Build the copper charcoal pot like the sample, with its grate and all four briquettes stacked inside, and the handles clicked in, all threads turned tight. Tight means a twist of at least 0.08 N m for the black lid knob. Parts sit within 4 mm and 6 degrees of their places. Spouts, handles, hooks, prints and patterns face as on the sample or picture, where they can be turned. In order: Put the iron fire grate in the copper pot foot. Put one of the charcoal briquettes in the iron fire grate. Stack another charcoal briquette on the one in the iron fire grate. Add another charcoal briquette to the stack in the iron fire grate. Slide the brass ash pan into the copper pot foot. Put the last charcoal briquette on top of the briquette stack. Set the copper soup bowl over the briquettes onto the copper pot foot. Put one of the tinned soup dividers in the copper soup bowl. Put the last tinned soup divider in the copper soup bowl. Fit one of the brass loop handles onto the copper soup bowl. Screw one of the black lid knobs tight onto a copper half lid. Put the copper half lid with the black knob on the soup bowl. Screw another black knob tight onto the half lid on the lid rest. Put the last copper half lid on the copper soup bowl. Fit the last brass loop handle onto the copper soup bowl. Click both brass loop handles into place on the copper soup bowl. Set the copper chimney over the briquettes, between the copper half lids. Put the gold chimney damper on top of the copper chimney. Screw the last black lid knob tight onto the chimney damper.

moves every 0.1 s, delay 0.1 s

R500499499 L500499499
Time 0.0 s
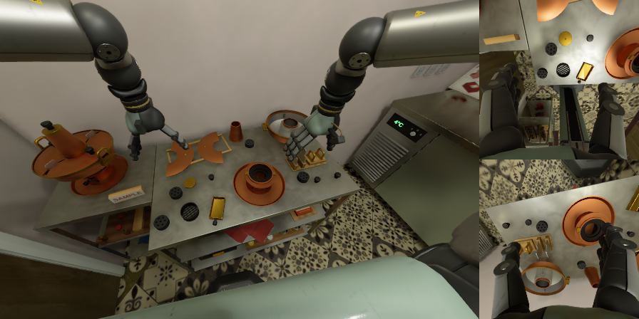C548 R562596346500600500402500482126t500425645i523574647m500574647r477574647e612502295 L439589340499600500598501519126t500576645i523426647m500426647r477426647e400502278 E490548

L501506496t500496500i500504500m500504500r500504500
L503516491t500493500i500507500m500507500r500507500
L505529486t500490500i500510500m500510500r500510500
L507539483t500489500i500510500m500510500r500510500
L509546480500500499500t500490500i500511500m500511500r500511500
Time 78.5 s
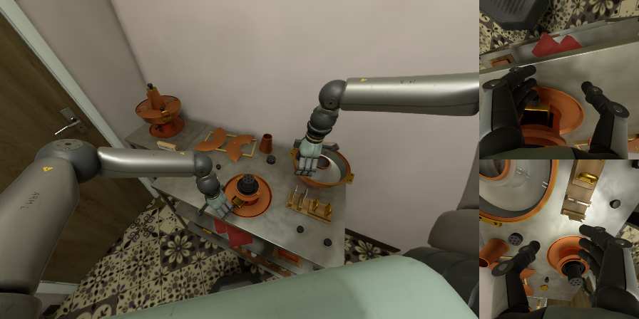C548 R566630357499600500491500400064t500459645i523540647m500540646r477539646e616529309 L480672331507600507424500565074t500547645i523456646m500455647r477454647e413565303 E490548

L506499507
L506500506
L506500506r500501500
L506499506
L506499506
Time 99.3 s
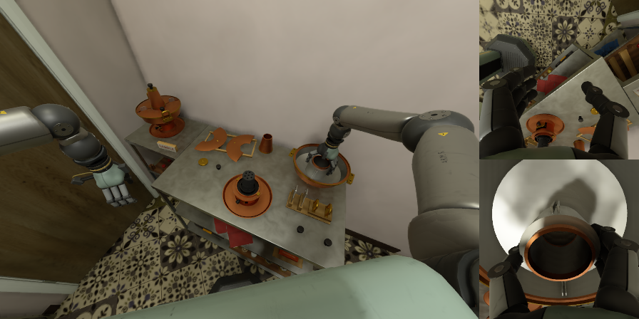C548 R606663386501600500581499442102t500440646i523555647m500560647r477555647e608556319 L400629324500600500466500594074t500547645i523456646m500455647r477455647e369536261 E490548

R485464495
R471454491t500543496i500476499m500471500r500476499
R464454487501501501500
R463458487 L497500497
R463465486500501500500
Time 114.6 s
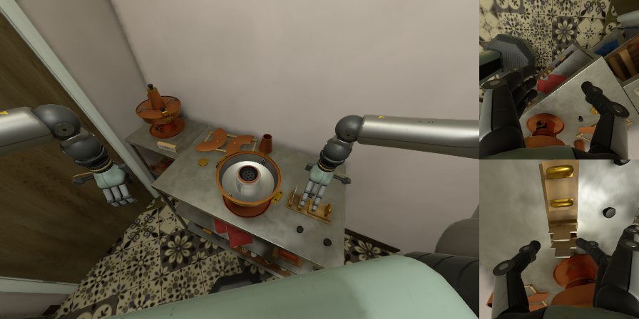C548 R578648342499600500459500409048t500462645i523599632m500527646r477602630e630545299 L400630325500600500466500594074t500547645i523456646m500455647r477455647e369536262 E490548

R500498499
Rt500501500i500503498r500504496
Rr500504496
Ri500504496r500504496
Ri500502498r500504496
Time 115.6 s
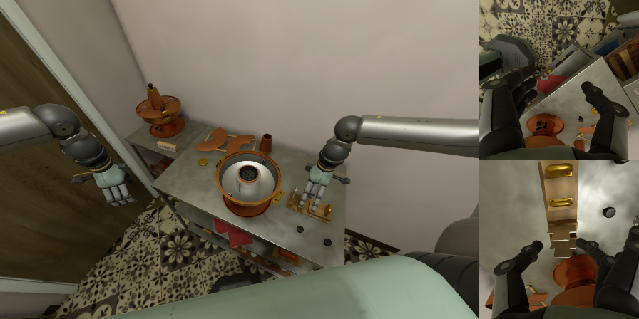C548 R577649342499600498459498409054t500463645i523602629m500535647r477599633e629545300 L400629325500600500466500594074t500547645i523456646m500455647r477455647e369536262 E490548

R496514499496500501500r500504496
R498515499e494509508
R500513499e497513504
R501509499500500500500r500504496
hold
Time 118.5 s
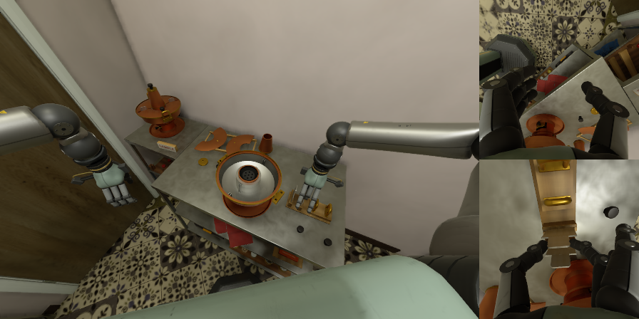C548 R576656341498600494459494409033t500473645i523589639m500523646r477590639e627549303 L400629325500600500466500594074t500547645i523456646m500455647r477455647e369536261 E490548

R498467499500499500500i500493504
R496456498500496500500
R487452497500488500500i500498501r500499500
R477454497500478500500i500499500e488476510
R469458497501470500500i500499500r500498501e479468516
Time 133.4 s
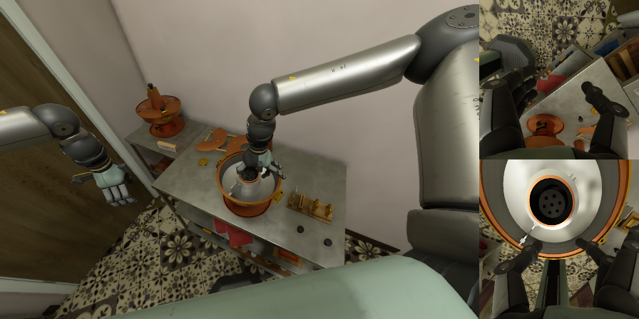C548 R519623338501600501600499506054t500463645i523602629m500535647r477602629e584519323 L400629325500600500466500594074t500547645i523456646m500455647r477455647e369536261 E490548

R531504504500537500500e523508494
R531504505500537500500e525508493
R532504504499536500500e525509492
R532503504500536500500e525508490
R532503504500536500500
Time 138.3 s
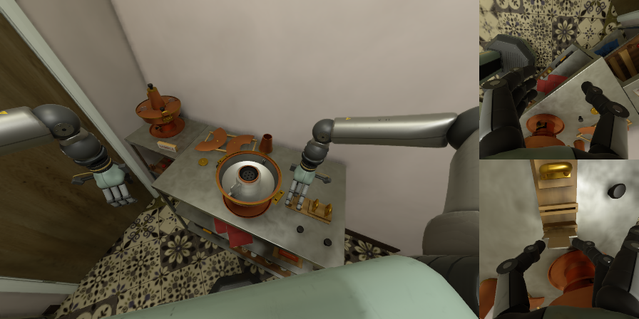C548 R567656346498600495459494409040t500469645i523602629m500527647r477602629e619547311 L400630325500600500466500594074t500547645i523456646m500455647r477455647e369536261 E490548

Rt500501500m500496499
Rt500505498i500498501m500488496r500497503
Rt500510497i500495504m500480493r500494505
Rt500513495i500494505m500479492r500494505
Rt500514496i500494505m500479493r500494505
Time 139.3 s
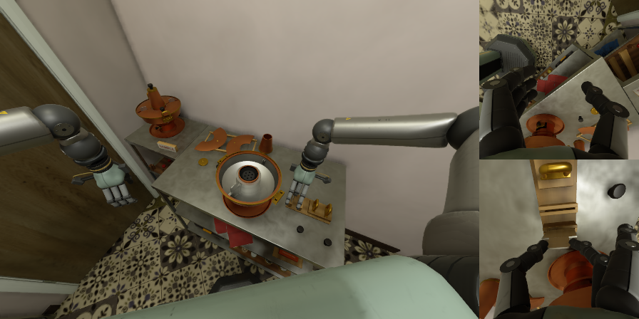C548 R567656346498600495459494409033t500473645i523590639m500524647r477590639e619547311 L400630325500600500466500594074t500547645i523456646m500455647r477455647e369536261 E490548

R500488499
R500477499i500494503
R499465499
R498455499i500495502
R495450501500501500500i500496502
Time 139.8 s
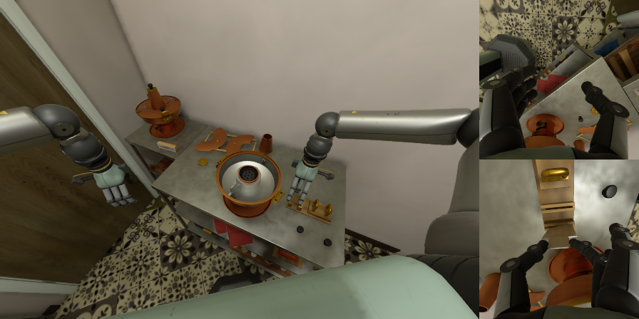C548 R566645346498600495459495409033t500474645i523581643m500524647r477585642e622542308 L400629325500600500466500594074t500547645i523456646m500455647r477455647e369536261 E490548

R491450504500502499500e492476502
R486452507500502499500e486468505
R483452509500503500500e483467505
R482452509501504500500e480464504
R481455509501504499500e478462503
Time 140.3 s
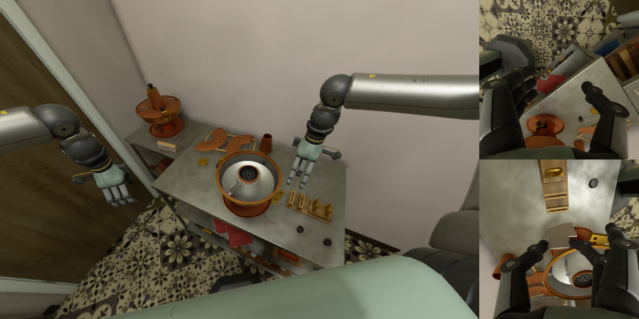C548 R560618349498600496455495411033t500474645i523578645m500524647r477585642e616525308 L400629325500600500466500594074t500547645i523456646m500455647r477455647e369536261 E490548

R476465513501504499500e470467509
R468478518501506499500e464479516
R461489523501508499500e459488522
R458495525501508499500
R459498524502508499500
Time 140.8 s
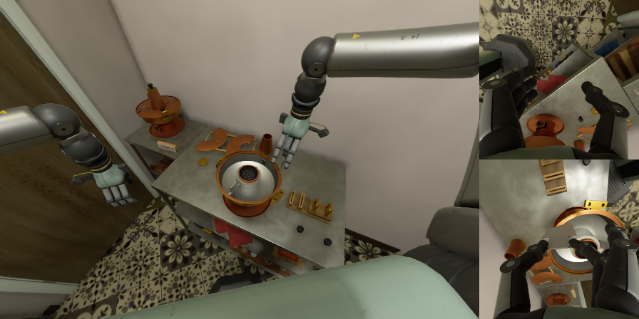C548 R545605358500600498446498416033t500474645i523578645m500524647r477585642e601515314 L400629325500600500466500594074t500547645i523456646m500455647r477455647e369536262 E490548

R461499522502508499500
R470503516502506500500
R480509510501504500500
R492513505501502500500
R499514501
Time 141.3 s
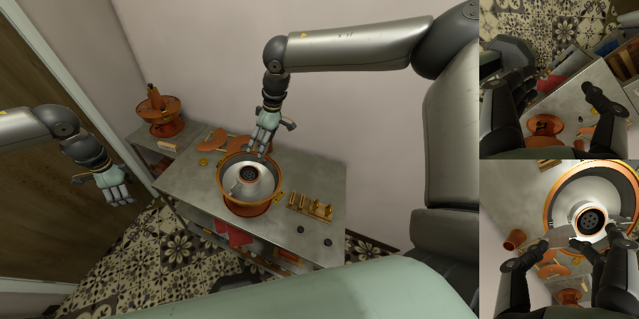C548 R528607368502600500436501423033t500474645i523578645m500524647r477585642e583516322 L400630325500600500466500594074t500547645i523456646m500455647r477455647e370536261 E490548

R503508499
hold
R501499499
hold
hold
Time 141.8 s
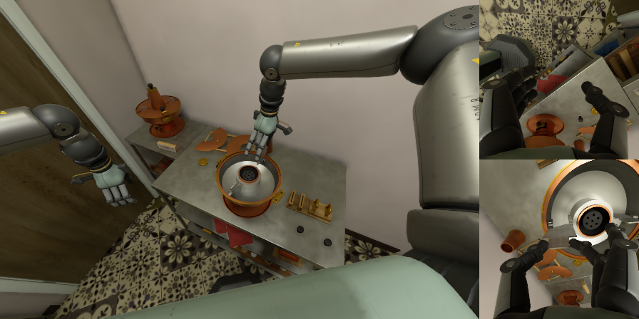C548 R527611369502600501436502423033t500474645i523578645m500524647r477585642e582518323 L400629325500600500466500594074t500547645i523456646m500455647r477455647e369536261 E490548

hold
hold
hold
hold
R502501499500500501500
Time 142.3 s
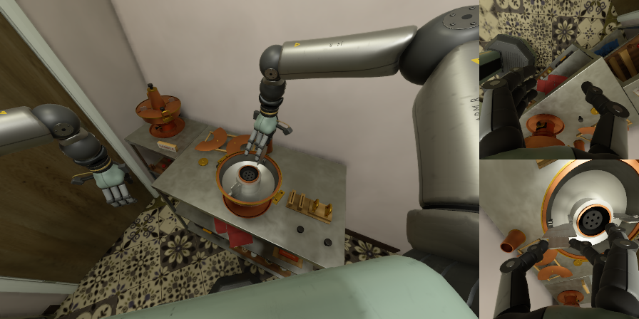C548 R527611369502600501436502423033t500474645i523578645m500524647r477585642e582518323 L400629325500600500466500594074t500547645i523456646m500455647r477455647e369536261 E490548

R502503499499500501500
R502504499
R501504499499500501500
R501503499
R501502499
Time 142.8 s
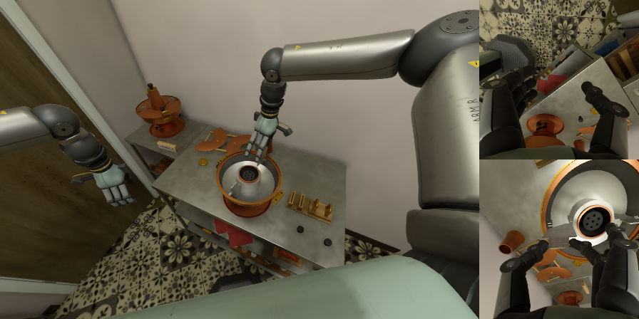C548 R527613369500600499436500423033t500474645i523578645m500524647r477585642e583520324 L400629325500600500466500594074t500547645i523456646m500455647r477455647e369536261 E490548

R501501499
hold
hold
hold
hold
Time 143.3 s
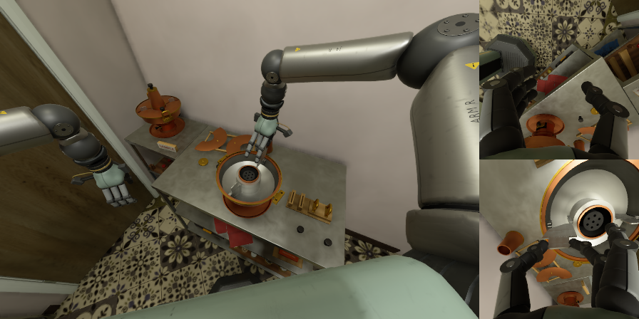C548 R527614369500600499436499423033t500474645i523578645m500524647r477585642e583520324 L400629325500600500466500594074t500547645i523456646m500455647r477455647e369536261 E490548

R501499498
hold
R502499498
hold
hold
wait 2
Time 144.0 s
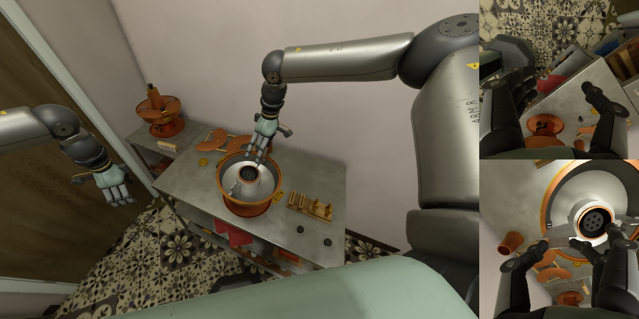C548 R527614369500600499436499423033t500474645i523578645m500524647r477585642e583520324 L400629325500600500466500594074t500547645i523456646m500455647r477455647e369536261 E490548

hold
hold
R501500499
hold
R501500498
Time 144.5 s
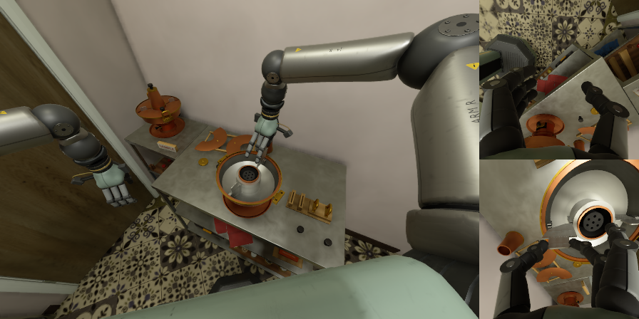C548 R527615369500600499436499423033t500474645i523578645m500524647r477585642e583520324 L400629325500600500466500594074t500547645i523456646m500455647r477455647e369536261 E490548

R501501498
R501503498
R501504499
R501504499
R501499499
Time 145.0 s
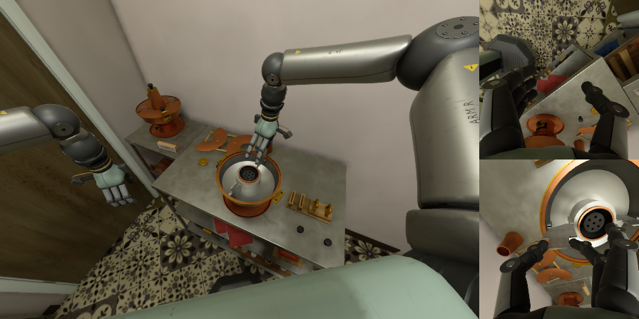C548 R527616369500600499436499423032t500474645i523578645m500523647r477585642e583521324 L400629325500600500466500594074t500547645i523456646m500455647r477455647e369536261 E490548

hold
hold
hold
hold
hold
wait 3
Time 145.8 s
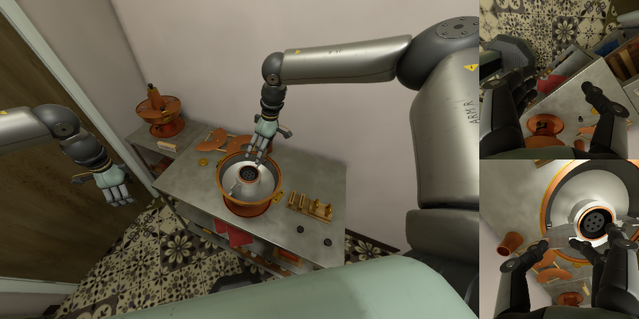C548 R527616369500600499436499423032t500473645i523578645m500523647r477585642e583521324 L400629325500600500466500594074t500547645i523456646m500455647r477455647e369536261 E490548

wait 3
R501498498
R501497499
R500497499
hold
R500499499501501499500
hold
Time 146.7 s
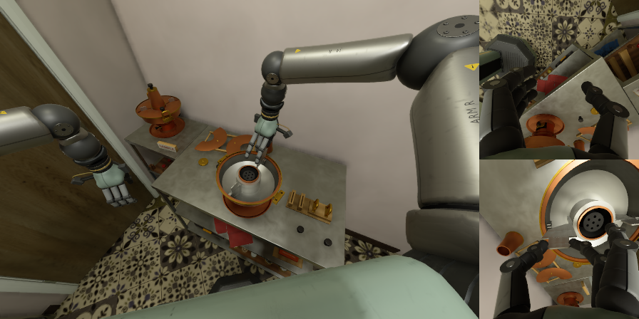C548 R527615369501600500436500423033t500474645i523578645m500524647r477585642e583521324 L400629325500600500466500594074t500547645i523456646m500455647r477455647e369536261 E490548

R500499499
hold
R500499500
R500499500501500500500
hold
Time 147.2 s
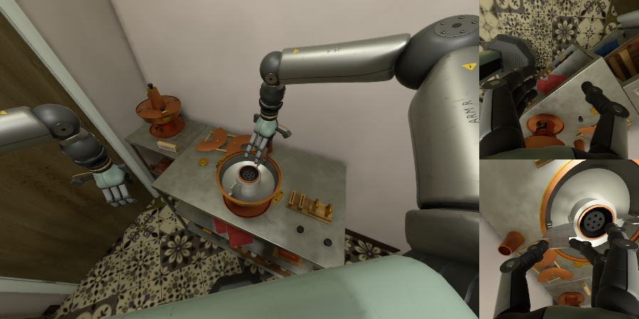C548 R527615369501600500436501424033t500474645i523578645m500524647r477585642e582521324 L400629325500600500466500594074t500547645i523456646m500455647r477455647e369536261 E490548

hold
R501500499
R501503499
R501505498
R501499499
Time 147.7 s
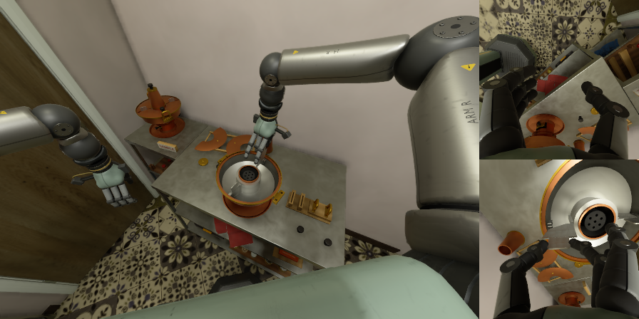C548 R527616369501600501435501424032t500473645i523578645m500523647r477585642e582521324 L400629325500600500466500594074t500547645i523456646m500455647r477455647e369536261 E490548

hold
hold
hold
hold
hold
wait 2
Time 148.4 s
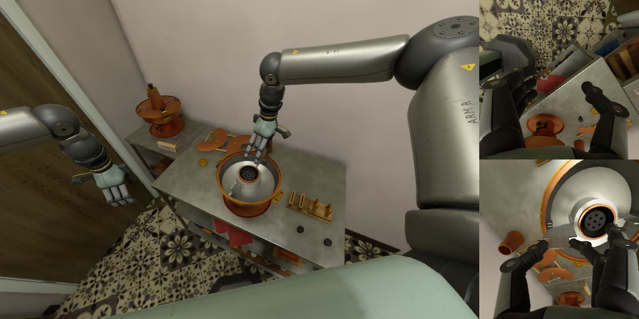C548 R527616369501600501436501424032t500473645i523578645m500523647r477585642e582521324 L400629325500600500466500594074t500547645i523456646m500455647r477455647e369536261 E490548

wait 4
R501499498
R501497498
hold
hold
R501498498
hold
hold
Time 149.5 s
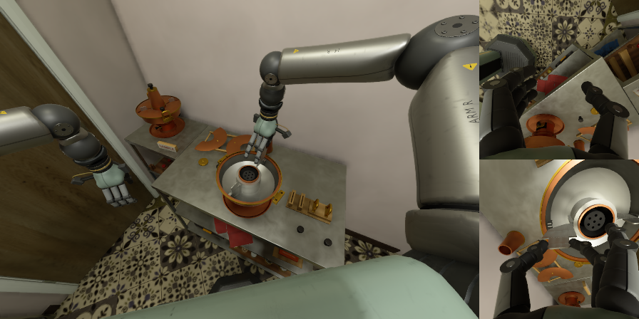C548 R527615369501600501436501424033t500473645i523578645m500524647r477585642e583521324 L400629325500600500466500594074t500547645i523456646m500455647r477455647e369536261 E490548

R501499498
R501500498
R501502499
R501504499
R501505499
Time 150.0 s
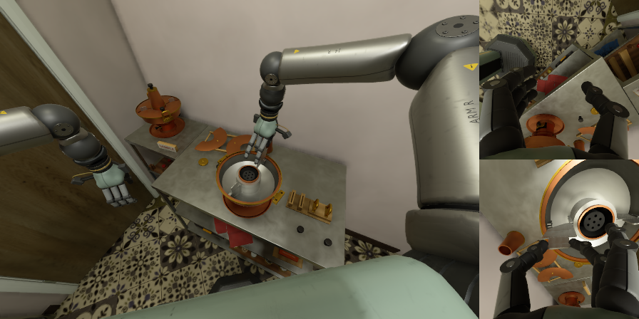C548 R527615369501600501435501424033t500473645i523578645m500524647r477585642e583521324 L400629325500600500466500594074t500547645i523456646m500455647r477455647e369536261 E490548

R501499499
R501498498
hold
hold
hold
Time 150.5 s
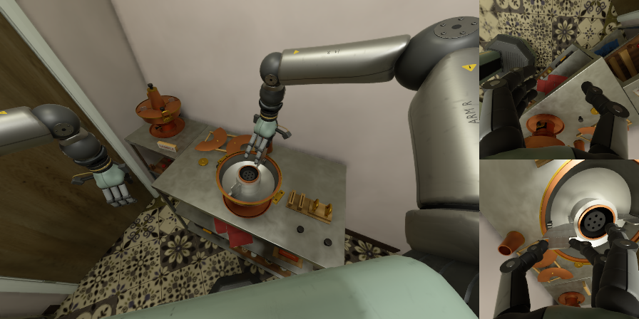C548 R527616369501600501436501424032t500473645i523578645m500523647r477585642e583521324 L400629325500600500466500594074t500547645i523456646m500455647r477455647e369536261 E490548

hold
hold
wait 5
R501500499
R501502499499499501500
R501504499
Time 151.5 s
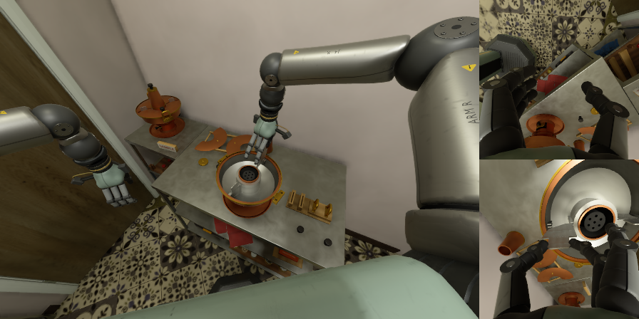C548 R527616369501600501436501423033t500473645i523578645m500524647r477585642e583522324 L400629325500600500466500594074t500547645i523456646m500455647r477455647e369536261 E490548

R501505500
R501505499
R501505498
R501505498501500501500
R501504499
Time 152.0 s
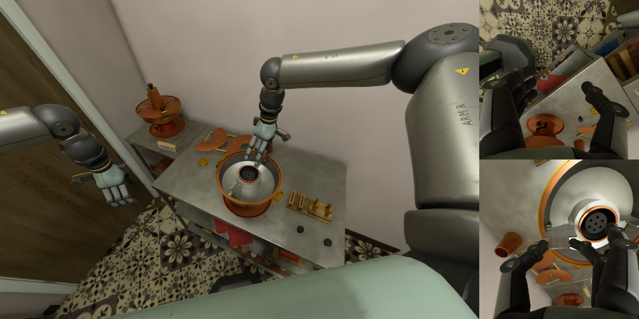C548 R527619369500600500436500423033t500473645i523578645m500524647r477585642e583523325 L400629325500600500466500594074t500547645i523456646m500455647r477455647e369536261 E490548

R502504499
R502505499
R501505498
R500505498
R501505499
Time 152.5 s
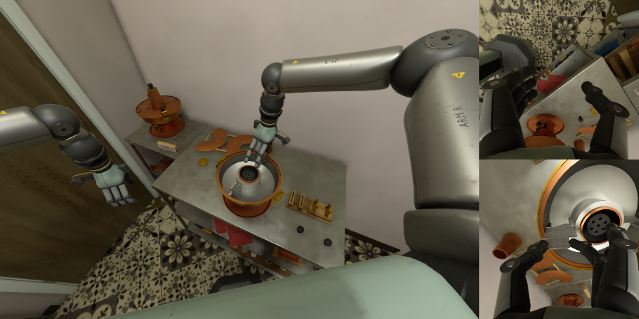C548 R527622369499600500436500423033t500473645i523578645m500524647r477585642e584525325 L400629325500600500466500594074t500547645i523456646m500455647r477455647e369536261 E490548

R501504499
R501504499
R501505499
R501505499
R501504498
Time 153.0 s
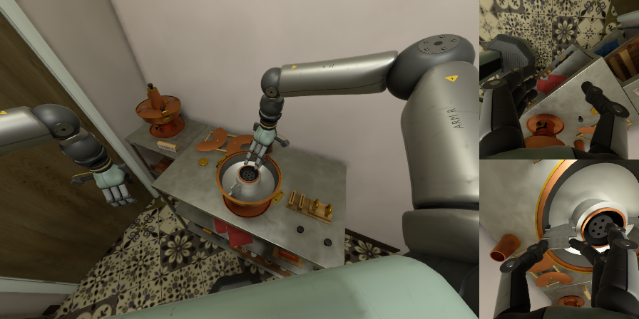C548 R527626369500600500436500423033t500473645i523578645m500524647r477585642e583527326 L400629325500600500466500594074t500547645i523456646m500455647r477455647e369536261 E490548

R500504498
R500505499
R501505499
R501504499
R501504498
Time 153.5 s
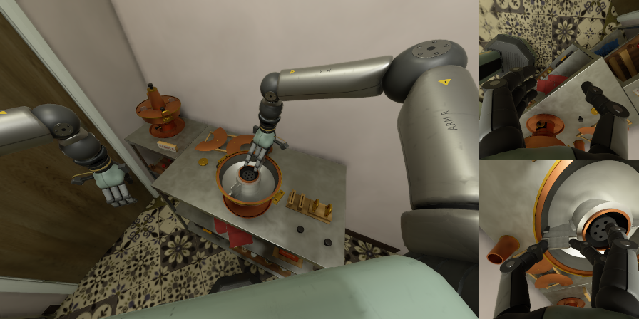C548 R527629369499600500436500423033t500473645i523578645m500524647r477585642e583529327 L400629325500600500466500594074t500547645i523456646m500455647r477455647e369536261 E490548

R501505498
R501505498
R501505499
R500504499
R500503499
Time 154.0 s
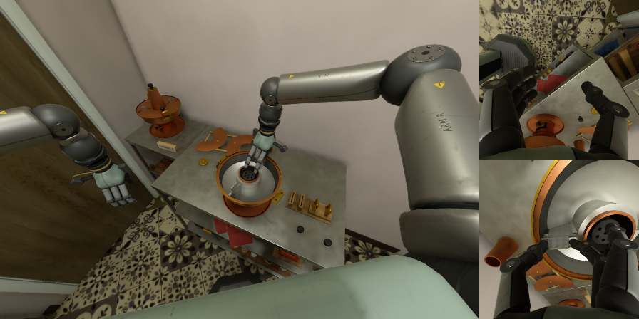C548 R527632368500600500436500423033t500473645i523578645m500524647r477585642e583530327 L400629325500600500466500594074t500547645i523456646m500455647r477455647e369536261 E490548

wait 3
Rt500507498m500490497
R501499499t500499500m500499500
Rm500501500
Rt500499500
Rt500499500m500501500
hold
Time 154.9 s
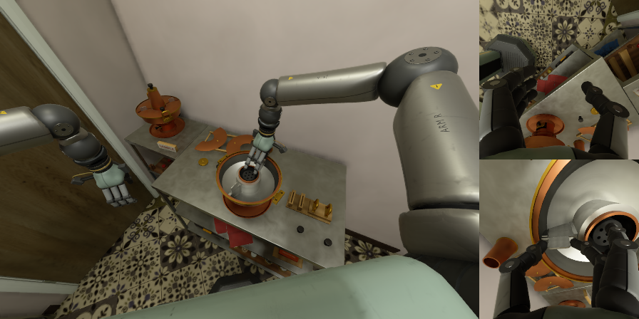C548 R527633368499600500436500423037t500471645i523578645m500526647r477585642e583531327 L400629325500600500466500594074t500547645i523456646m500455647r477455647e369536261 E490548

Rt500495500i500502499m500505500r500501499
Rt500491500i500513493m500508500r500509494
Rt500489500i500518489m500511500r500510493
Rt500488500i500518488m500512499r500511492
Rt500492500i500512491r500510492
Ri500508494r500508493
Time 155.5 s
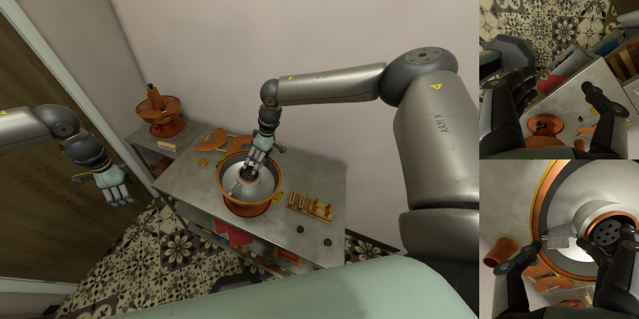C548 R527633368499600500436500423062t500459645i523597634m500539647r477596634e583531327 L400629325500600500466500594074t500547645i523456646m500455647r477455647e369536261 E490548

Rt500498500i500505496m500502500r500506495
hold
hold
Ri500501499
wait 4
R501494499
R501483499
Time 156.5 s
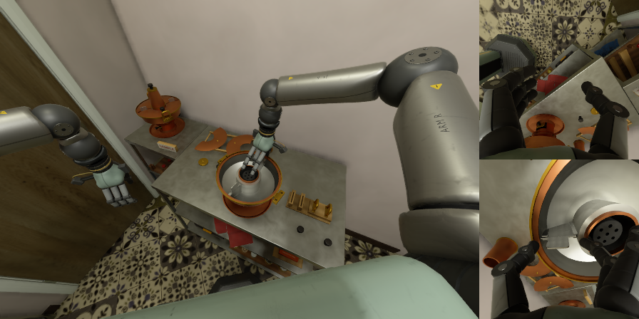C548 R527633368499600500436500423066t500458645i523602629m500541647r477602629e583531327 L400629325500600500466500594074t500547645i523456646m500455647r477455647e369536261 E490548

R507476495
R518477488500498500500e516485490
R530486482500496500500e527487486
R540498477500495500500e534497485
R545507474500495500500
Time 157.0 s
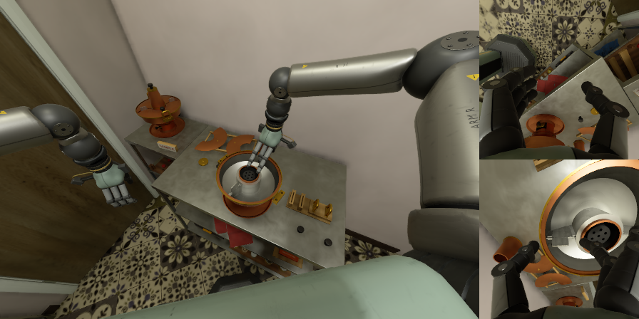C548 R534623365499600501439500421066t500458645i523602629m500541647r477602629e591525323 L400629324500600500466500594074t500547645i523456646m500455647r477455647e370536261 E490548

R546511474500495500500
R544511475500495500500
R543513475499495499500
R542517475499495499500
R540522476500495499500
